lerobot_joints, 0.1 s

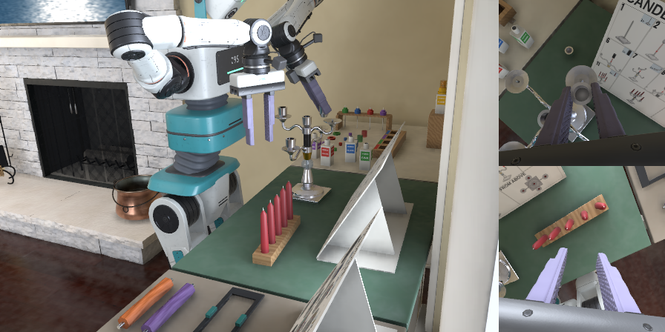R joints 139 57 -122 126 -63 85 95, 340 -241 1080, 0 0 -100, -57 -82 0, 44. L joints 130 10 -109 115 -76 89 139, 398 88 1087, 36 35 -87, 70 -71 0, 28. Torso joints 400. Base. Camera 857 -1291 1426, -44 83 -34, 89 45 -5
{"right_j1.pos": 139.4, "right_j2.pos": 57.3, "right_j3.pos": -122.0, "right_j4.pos": 126.2, "right_j5.pos": -63.3, "right_j6.pos": 85.3, "right_j7.pos": 95.0, "right_grip.pos": 34, "left_j1.pos": 130.5, "left_j2.pos": 10.4, "left_j3.pos": -109.3, "left_j4.pos": 114.5, "left_j5.pos": -76.3, "left_j6.pos": 88.8, "left_j7.pos": 139.3, "left_grip.pos": 22, "t1.pos": 399.5, "forward.pos": 0.0, "left.pos": 0.0, "turn_left.pos": 0.0}

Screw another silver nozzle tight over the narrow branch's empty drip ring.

{"right_j1.pos": 139.4, "right_j2.pos": 57.2, "right_j3.pos": -122.0, "right_j4.pos": 126.2, "right_j5.pos": -63.3, "right_j6.pos": 85.3, "right_j7.pos": 95.1, "right_grip.pos": 34, "left_j1.pos": 130.3, "left_j2.pos": 10.8, "left_j3.pos": -109.7, "left_j4.pos": 114.5, "left_j5.pos": -76.8, "left_j6.pos": 88.6, "left_j7.pos": 138.8, "left_grip.pos": 14, "t1.pos": 399.6, "forward.pos": -0.1, "left.pos": 0.0, "turn_left.pos": 0.0}
